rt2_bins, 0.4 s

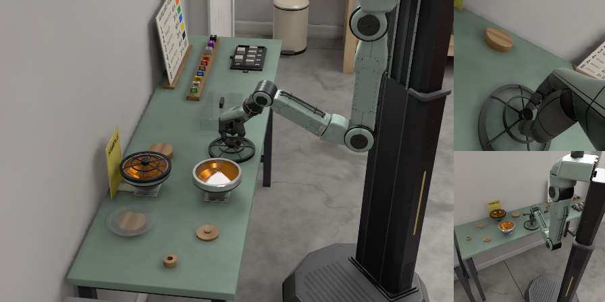R 387 -309 36, 0 0 -100, 43 -90 0, 10, tips 20 35 148, 21 77 150, 8 52 87, -13 49 77. Base. Camera 1364 1588 1404, -38 -75 -55, -89 45 -1

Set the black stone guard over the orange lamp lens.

0 128 128 139 128 128 128 255 128 129 128 128 127 128 128 128 124 128 128 125 128 128 128
